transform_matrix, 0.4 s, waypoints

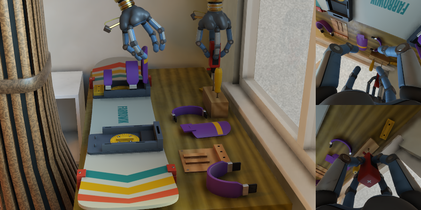R 642 207 234, 2 -2 -100, 100 -4 2, 35, tips 0 -25 178, 27 0 178, 0 29 178, -27 1 178. L 363 80 288, 41 -23 -88, -77 43 -47, 83, tips 0 52 178, 52 0 178, 0 -51 179, -52 0 179. Base. Camera 233 -1559 743, 9 92 -38, 99 -10 -1
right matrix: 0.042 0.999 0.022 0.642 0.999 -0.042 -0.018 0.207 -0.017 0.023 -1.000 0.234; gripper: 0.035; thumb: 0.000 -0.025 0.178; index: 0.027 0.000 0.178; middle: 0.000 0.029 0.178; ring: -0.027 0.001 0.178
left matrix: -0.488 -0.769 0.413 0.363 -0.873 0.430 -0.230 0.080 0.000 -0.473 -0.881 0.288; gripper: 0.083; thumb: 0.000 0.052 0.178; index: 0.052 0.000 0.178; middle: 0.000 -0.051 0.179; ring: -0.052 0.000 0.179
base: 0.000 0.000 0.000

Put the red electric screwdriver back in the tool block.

right matrix: 0.042 0.999 0.022 0.642 0.999 -0.042 -0.017 0.208 -0.017 0.023 -1.000 0.206; gripper: 0.020; thumb: 0.000 0.006 0.158; index: -0.016 0.001 0.147; middle: -0.001 -0.016 0.146; ring: 0.015 0.000 0.147
left matrix: -0.488 -0.769 0.413 0.362 -0.873 0.430 -0.230 0.080 -0.001 -0.473 -0.881 0.288; gripper: 0.084; thumb: 0.000 0.052 0.179; middle: 0.000 -0.052 0.179
